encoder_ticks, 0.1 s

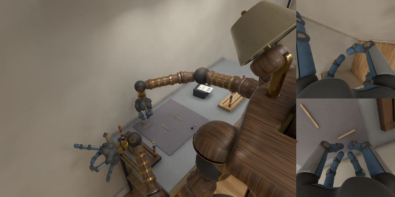R joints 16 77 -91 64 79 -84 33, 811 -36 929, -1 -1 -100, 96 28 -1, 24, tips 0 -22 179, 22 0 179, 0 22 178, -21 0 179. L joints 68 22 -75 123 -43 -98 127, 646 510 1065, 43 83 -36, 79 -54 -28, 12, tips 0 16 163, 144 0 159, 0 -16 163, -143 0 160. Torso joints 393. Base. Camera -98 653 2023, 60 -49 -63, -69 -72 -10
2226,2927,1010,2779,2948,1093,2423,24,0,-22,179,22,0,179,0,22,178,-21,0,179,2827,2293,1197,3449,1557,939,3491,12,0,16,163,144,0,159,0,-16,163,-143,0,160,393,0,0,2048

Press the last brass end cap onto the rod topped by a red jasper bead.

2180,2924,1019,2711,2945,1105,2452,24,0,-22,179,21,0,179,0,22,178,-21,0,179,2826,2294,1197,3450,1557,937,3490,12,0,16,163,146,0,157,0,-15,162,-147,0,156,391,0,0,2048
